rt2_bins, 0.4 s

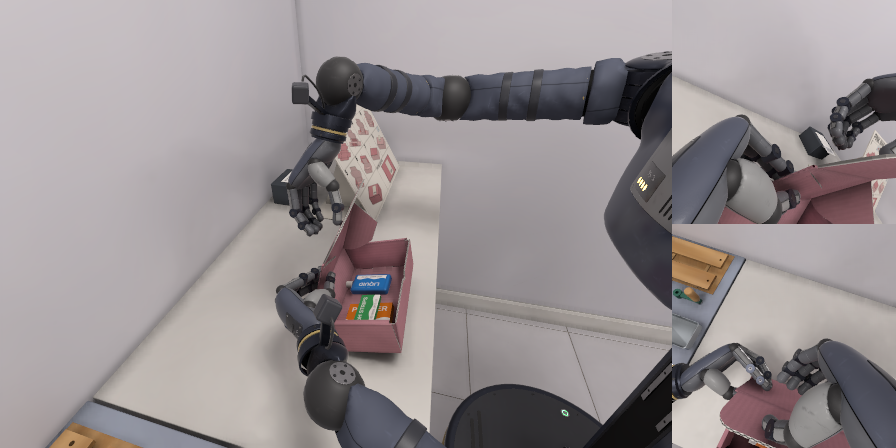R 570 40 241, -44 42 -79, 88 1 -48, 39, tips 17 20 124, 21 74 125, 4 74 125, -12 74 122, -28 76 109. L 576 71 154, -6 -99 -14, -100 7 0, 3, tips 12 -24 123, 21 -41 122, 4 -44 124, -12 -48 122, -28 -50 109. Base. Camera 413 461 543, 25 -79 -56, -96 -28 -4

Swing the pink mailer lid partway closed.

0 147 129 142 129 112 127 175 129 135 128 128 125 128 128 125 128 128 125 128 128 127 128 128 128 132 128 128 128 255 128 128 128 128 128 128 128 129 127 128 128 128 128 128 128 128 128 128
